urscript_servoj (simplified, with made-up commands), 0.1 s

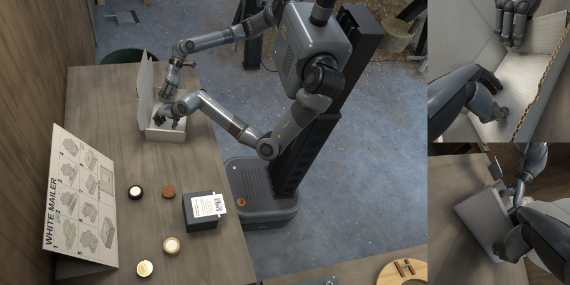R joints 10 41 -22 100 85 -49 -84, 553 -163 40, 45 23 -86, 3 96 27, 10, tips 14 34 121, 25 61 123, 6 61 123, -14 60 121. L joints 19 14 -41 92 17 -60 9, 549 -9 19, 0 0 -100, -79 62 0, 38, tips 16 -21 124, 26 -76 125, 6 -76 125, -15 -76 121. Torso joints 710. Base. Camera 579 928 1105, -16 -59 -79, -99 13 10
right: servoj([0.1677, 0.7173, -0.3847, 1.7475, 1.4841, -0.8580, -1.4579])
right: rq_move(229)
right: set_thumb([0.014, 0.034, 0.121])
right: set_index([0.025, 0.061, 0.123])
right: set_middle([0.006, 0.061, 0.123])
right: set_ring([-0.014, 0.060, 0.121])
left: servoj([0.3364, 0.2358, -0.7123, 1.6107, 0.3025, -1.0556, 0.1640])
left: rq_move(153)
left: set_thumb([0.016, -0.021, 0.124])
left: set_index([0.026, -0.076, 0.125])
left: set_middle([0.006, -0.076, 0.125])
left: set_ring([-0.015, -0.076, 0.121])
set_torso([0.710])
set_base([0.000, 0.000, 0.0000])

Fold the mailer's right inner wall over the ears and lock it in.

right: servoj([0.1869, 0.6980, -0.3990, 1.7019, 1.4908, -0.8611, -1.4762])
right: rq_move(255)
right: set_thumb([0.019, 0.052, 0.115])
right: set_index([0.024, 0.052, 0.121])
right: set_middle([0.006, 0.058, 0.122])
right: set_ring([-0.014, 0.057, 0.120])
left: servoj([0.3394, 0.2343, -0.7176, 1.5773, 0.3143, -1.0482, 0.1554])
left: rq_move(147)
left: set_thumb([0.018, -0.016, 0.125])
left: set_index([0.026, -0.072, 0.125])
left: set_middle([0.006, -0.075, 0.125])
left: set_ring([-0.016, -0.076, 0.121])
set_torso([0.709])
set_base([0.000, 0.000, 0.0002])
